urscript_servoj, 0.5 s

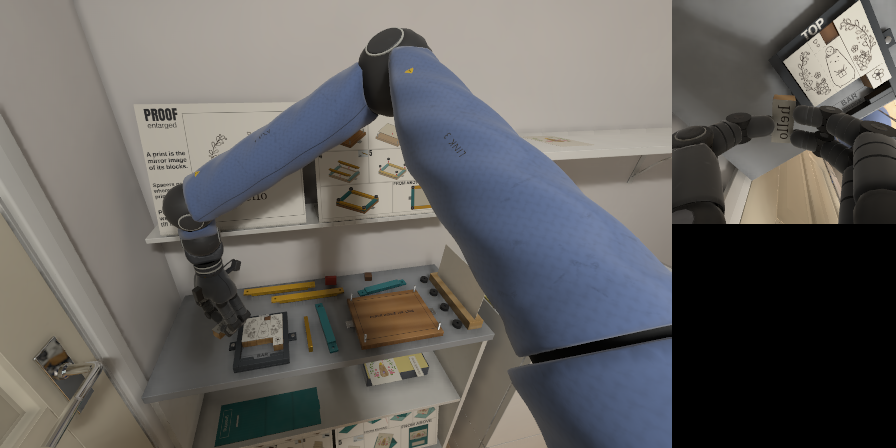R joints 118 4 -123 102 -54 21 -38, 701 122 79, 1 1 -100, -70 -71 -1, 18, tips 0 -22 159, 15 19 160, -15 18 160. Torso joints 596. Base. Head -16 28. Camera 145 -27 640, 85 -24 -47, -27 -96 0
servoj([2.0679, 0.0672, -2.1510, 1.7862, -0.9377, 0.3585, -0.6659])
rq_move(225)
set_thumb([0.000, -0.022, 0.159])
set_index([0.015, 0.019, 0.160])
set_middle([-0.015, 0.018, 0.160])
set_torso([0.596])
set_base([0.000, 0.000, 0.0000])
set_head([-0.2708, 0.4850])

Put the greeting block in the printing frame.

servoj([2.0407, 0.2028, -2.0891, 1.9300, -1.0286, 0.2785, -0.0406])
rq_move(250)
set_thumb([0.000, -0.016, 0.156])
set_index([0.015, 0.015, 0.158])
set_middle([-0.015, 0.013, 0.158])
set_torso([0.595])
set_base([0.000, 0.000, 0.0001])
